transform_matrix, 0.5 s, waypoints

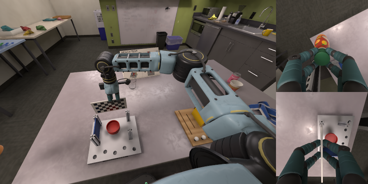R 499 -73 1015, -1 -1 -100, -97 23 0, 0, tips 18 -8 130, 19 7 131, -19 7 131, -19 -8 130. L 491 472 1145, 0 0 -100, 74 -67 0, 16, tips 19 16 130, 19 -16 130, -19 -13 130, -19 12 130. Base. Camera 129 -32 1426, 64 -31 -71, -43 -90 0
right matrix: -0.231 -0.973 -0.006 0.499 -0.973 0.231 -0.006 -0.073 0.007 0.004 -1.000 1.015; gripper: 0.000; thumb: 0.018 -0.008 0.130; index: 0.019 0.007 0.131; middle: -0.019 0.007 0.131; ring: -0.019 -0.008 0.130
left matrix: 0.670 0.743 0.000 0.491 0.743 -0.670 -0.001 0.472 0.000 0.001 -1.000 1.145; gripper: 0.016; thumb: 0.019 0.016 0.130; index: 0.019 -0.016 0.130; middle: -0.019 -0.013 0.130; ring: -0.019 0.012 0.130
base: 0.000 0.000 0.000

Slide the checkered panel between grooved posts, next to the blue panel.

right matrix: -0.259 -0.966 0.004 0.502 -0.966 0.259 0.002 -0.066 -0.003 -0.003 -1.000 0.992; thumb: 0.018 0.006 0.123; index: 0.019 -0.016 0.117; middle: -0.019 -0.015 0.117; ring: -0.019 0.013 0.118
left matrix: 0.670 0.742 0.000 0.491 0.742 -0.670 -0.001 0.471 -0.001 0.001 -1.000 1.148; gripper: 0.000; thumb: 0.017 -0.009 0.117; index: 0.025 0.020 0.105; middle: -0.012 0.015 0.113; ring: -0.012 -0.017 0.113
